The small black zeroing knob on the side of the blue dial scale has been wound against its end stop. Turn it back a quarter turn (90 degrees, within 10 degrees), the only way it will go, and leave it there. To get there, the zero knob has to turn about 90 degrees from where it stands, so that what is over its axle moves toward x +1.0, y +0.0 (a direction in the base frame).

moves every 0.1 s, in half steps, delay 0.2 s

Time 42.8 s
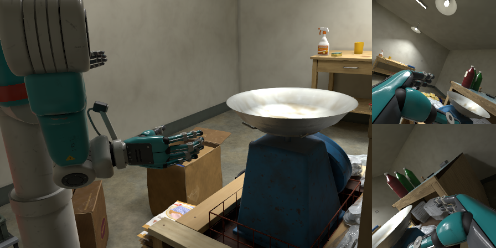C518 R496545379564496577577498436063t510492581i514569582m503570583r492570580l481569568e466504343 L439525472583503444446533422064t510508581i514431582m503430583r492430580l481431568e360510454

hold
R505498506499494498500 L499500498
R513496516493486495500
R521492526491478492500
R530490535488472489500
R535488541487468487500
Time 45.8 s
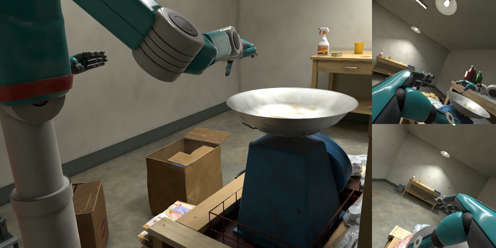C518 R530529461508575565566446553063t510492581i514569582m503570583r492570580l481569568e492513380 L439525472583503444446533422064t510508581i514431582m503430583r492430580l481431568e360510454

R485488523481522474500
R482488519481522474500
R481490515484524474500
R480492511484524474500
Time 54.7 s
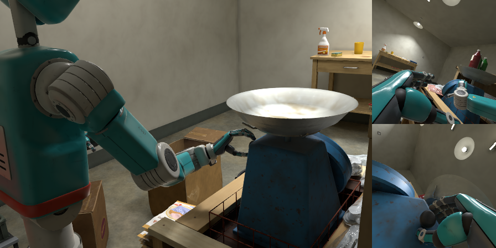C518 R537583455593521469532413538027t510513582i514550583m503549583r492550580l481552573e481573411 L439580472583503444446533422064t510508581i514431582m503430583r492430580l481431568e359559463

Rt500504500i500494500m500499500r500495500l500494500
Rt500505500i500499500r500495500l500494500
Rt500502500i500498499m500498499r500494500l500494500
Rt500505498i500493498m500496498l500494500
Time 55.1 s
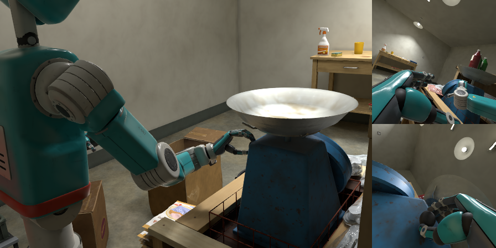C518 R537583455593521469532413538021t510516582i514546584m503548583r492544580l481547572e481573411 L439580472583503444446532422064t510508581i514431582m503430583r492430580l481431568e360559463

Rt501510496i499490497m500494498
Rt501514495i499488497m500493498
Rt501513496
R499498496492500506500
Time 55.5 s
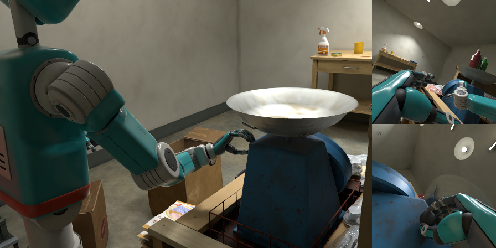C518 R537583455593521469532413538019t510518582i514546583m502547583r492539580l481541572e481573411 L439580472583503444446532422064t510508581i514431582m503430583r492430580l481431568e360559463

R499498496481500515500
R500498497473500524500
R500498497470500527500
R500498497470500527500 L500498497
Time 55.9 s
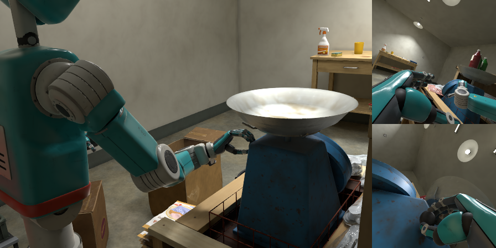C518 R537583455591525467538419545018t511518582i514546583m502547583r492539580l481540572e481575408 L439580472583503444446533422064t510508581i514431582m503430583r492430580l481431568e359559463

R500498497470500527500
R500498497470500527500
R500498497469500525500e510496502
R500500497469500525500
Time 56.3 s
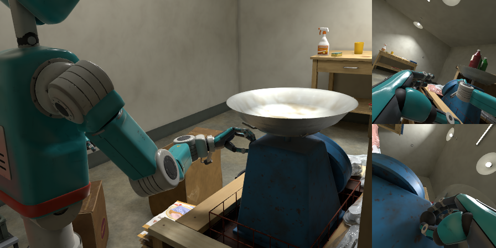C518 R537583455585534461552440561018t510518582i514546583m502547583r492539580l481540572e480575406 L439580472583503444446532422064t510508581i514431582m503430583r492430580l481431568e360559463

R500500497470500527500
R500498497470500527500e510488512
R502498499470500527500
R502500499469500525500e520482515
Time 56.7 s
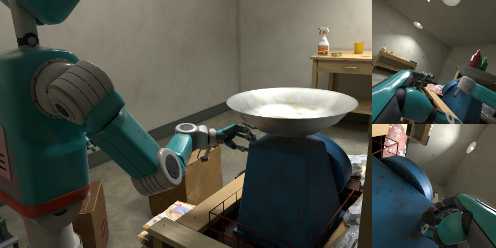C518 R537583455579540453561465571018t510518582i513546583m502547583r492539580l481540572e482574407 L439580472583503444446533422064t510508581i514431582m503430583r492430580l481431568e359559463

R502500499469500525500
R503500497470500527500
R500500497470500527500
R500500497470500527500
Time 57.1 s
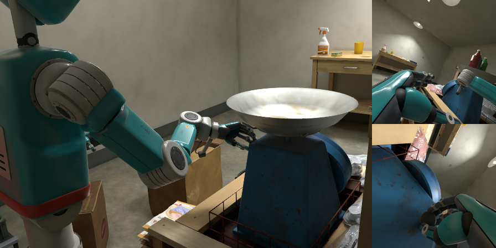C518 R537583455571542443565493576018t509518582i513545583m502547583r492539580l481540572e485571411 L439580472583503444446533422064t510508581i514431582m503430583r492430580l481431568e359559463

R503500497470500527500i500490497m501495499r500497499
R502500499470500527500
R500500497469500525500
R502500496469500525500t501514496i500492498r501500500
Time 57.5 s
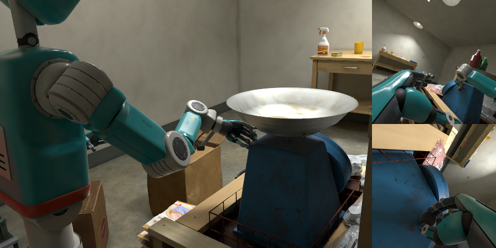C518 R537583455563541434563522574018t510517582i514544583m502546583r492538580l481540572e487567416 L439580472583503444446533422064t510508581i514431582m503430583r492430580l481431568e359559463

R502500496470500527500
R500500497478502520500
R500500497488502510500
R501500494497500503500
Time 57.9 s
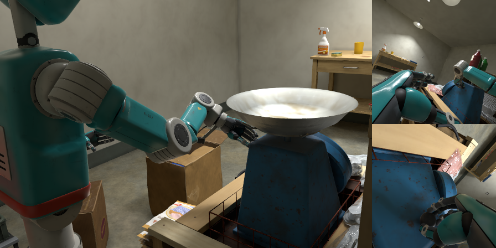C518 R537583455556537426556549566018t509517582i514544583m502546583r492538580l481540572e487561422 L439580472583503444446533422064t510508581i514431582m503430583r492430580l481431568e359559463

hold
Rt503515496r499499499
Rt502511497i499494498m500497499
R500498497t501504500i500498500m500499500r500499500
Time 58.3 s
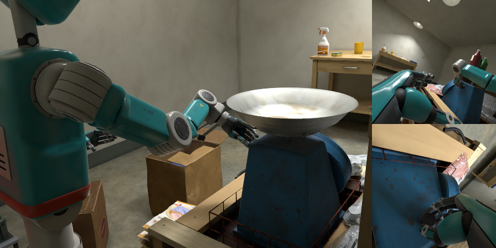C518 R537583455554536424555553565018t509517582i514543583m502546583r492539580l481540572e487560422 L439580472583503444446532422064t510508581i514431582m503430583r492430580l481431568e359559463

R499498498t500499500i500501500m500501500r500501501l500501500
R497498500t500497500i500503500m500503500r501504501l500504500
R496498501t500495500i500505500m500505500r501506500l500506500
R491498505t500484499i500517499m500516499r501520500l499518500
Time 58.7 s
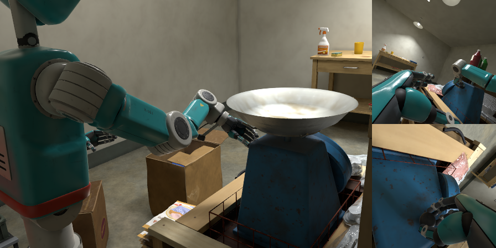C518 R537583455554536424555553565020t509515582i514545583m502547583r492539580l481540572e487560423 L439580472583503444446533422064t510508581i514431582m503430583r492430580l481431568e359559463

R486496508t500477499i500523499m500521500r500526500l499522498
R475494517t501481499r499524500l499519496
R466492528t501490499r499514499l501510496
R458492537l501506497
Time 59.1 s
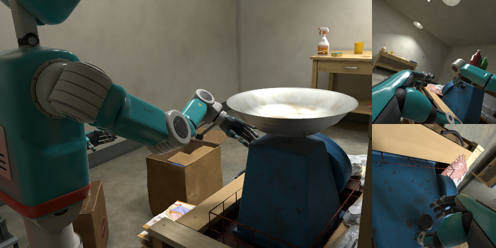C518 R535582458555536424555552565056t509498582i514564583m502564583r493560581l480560572e486559425 L439580472583503444446532422064t510508581i514431582m503430583r492430580l481431568e359559463

R457492539e482464538
R459492535r500501500e483460537
R464492529e479458535
R472494520e478464530
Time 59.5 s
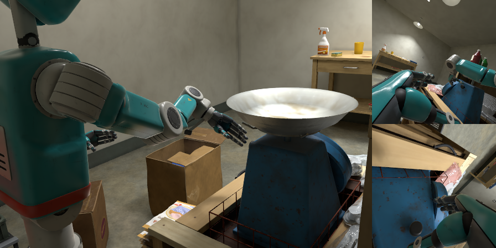C518 R526581466555536424555552565063t510492581i514570582m502570583r492570580l481569568e482554432 L439580472583503444446532422064t510508581i514431582m503430583r492430580l481431568e359559463

R483494511e484474521
R491496502
hold
hold
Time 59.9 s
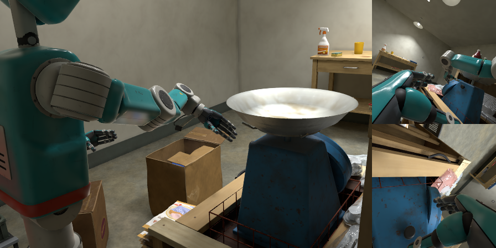C518 R522580471555536424555552565063t510492581i514570582m502570583r492570580l481569568e479549436 L439580472583503444446533422064t510508581i514431582m503430583r492430580l481431568e359559463

hold
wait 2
R498498491
hold
hold
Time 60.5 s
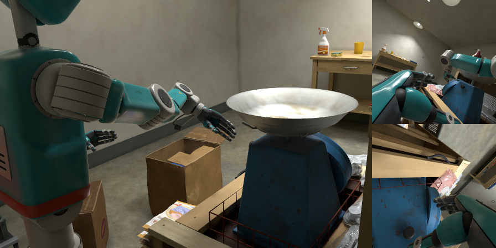C518 R522580471555536424555552565063t510492581i514570582m502570583r492570580l481569568e479549436 L439580472583503444446532422064t510508581i514431582m503430583r492430580l481431568e359559463

hold
hold
hold
hold
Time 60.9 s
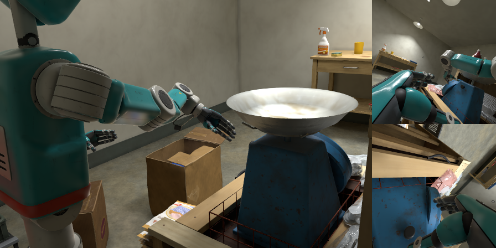C518 R522580471555536424555552565063t510492581i514570582m502570583r492570580l481569568e479549436 L439580472583503444446533422064t510508581i514431582m503430583r492430580l481431568e359559463

hold
hold
hold
hold
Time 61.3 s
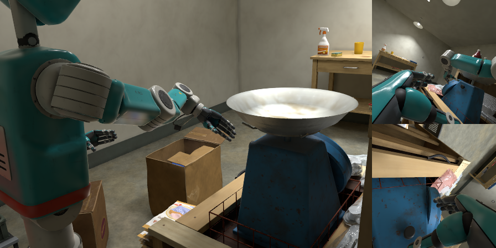C518 R522580471555536424555552565063t510492581i514570582m502570583r492570580l481569568e479549436 L439580472583503444446533422064t510508581i514431582m503430583r492430580l481431568e359559463

done
